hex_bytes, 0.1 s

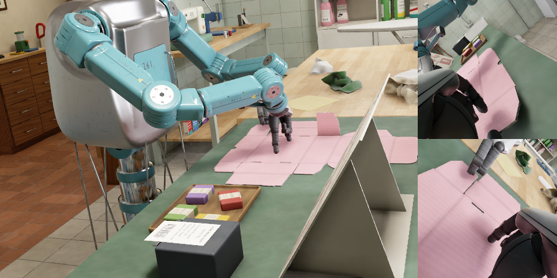R 151 486 1479, 1 100 1, 46 -1 89, 62, tips 16 -7 124, 15 97 126, 6 44 65. L 119 484 1657, -7 97 -23, 29 24 93, 17, tips 17 -24 108, 17 -67 107, 6 -44 74. Base. Camera 501, -4 29 96, 99 13 0

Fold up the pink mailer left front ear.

80080080080080080081D8008008008008008008007FD80C8027AD7AD8637F6800FCF800800800800800800800800800800800800
